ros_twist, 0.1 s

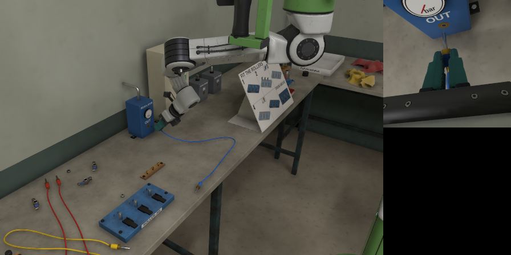R 896 24 65, 64 13 -76, -1 -98 -18, 12. Base. Camera 44 1003 798, 49 -72 -49, -82 -57 0

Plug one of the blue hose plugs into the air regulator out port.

twist: {linear: {x: 0.035, y: -0.005, z: -0.008}, angular: {x: -0.01, y: 0.07, z: 0.00}}
gripper: {position: 0.000}
cmd_vel: {linear: {x: 0.000, y: 0.000}, angular: {z: 0.00}}
